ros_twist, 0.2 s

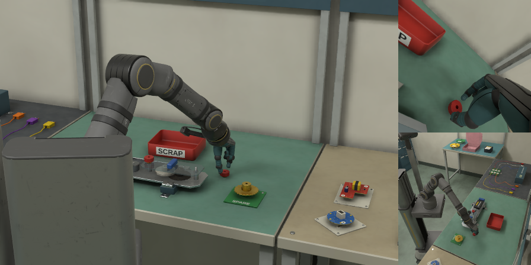R 487 -323 880, 0 0 -100, 78 -62 0, 16, tips 13 20 105, 13 60 105, 5 37 53. Base. Camera -1179 -163 1664, 92 -5 -38, -5 -100 0

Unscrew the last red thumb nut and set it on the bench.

twist: {linear: {x: -0.005, y: 0.074, z: 0.182}, angular: {x: 0.00, y: 0.00, z: -0.56}}
gripper: {position: 0.032}
thumb: {thumb_x: 0.000, thumb_y: -0.035, thumb_z: 0.000}
index: {index_x: 0.000, index_y: 0.031, index_z: 0.000}
middle: {middle_x: 0.000, middle_y: 0.002, middle_z: 0.019}
cmd_vel: {linear: {x: 0.000, y: 0.000}, angular: {z: 0.00}}
